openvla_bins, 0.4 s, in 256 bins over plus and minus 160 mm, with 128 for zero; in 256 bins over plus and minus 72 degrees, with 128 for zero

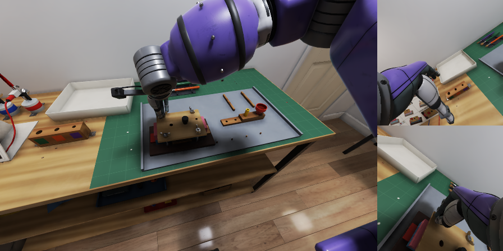R -101 -42 466, 0 68 74, -23 -72 66, 1, tips 14 37 125, 21 48 124, 4 59 125, -13 60 123. L -433 -87 203, 0 67 74, 24 72 -65, 96, tips 15 12 123, 21 -106 124, 4 -106 125, -13 -107 122. Base. Head -14 48. Camera 420, 0 -67 -74

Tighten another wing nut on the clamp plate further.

128 127 128 129 133 134 1 129 133 125 128 127 127 128 128 128 128 127 128 128 128 128 128 128 128 255 128 128 128 128 128 128 128 128 128 128 128 128 128 128 128 128 128
